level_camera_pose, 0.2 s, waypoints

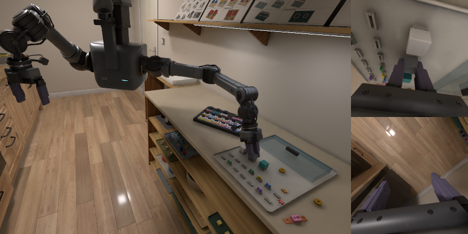R -536 292 635, 0 100 0, 99 0 -13, 94. L 394 535 650, 21 89 -40, 89 0 46, 27. Base. Camera 572, 2 47 88, 100 -5 0
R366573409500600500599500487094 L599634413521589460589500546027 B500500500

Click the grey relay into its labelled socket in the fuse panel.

L599631413521589460589500546000
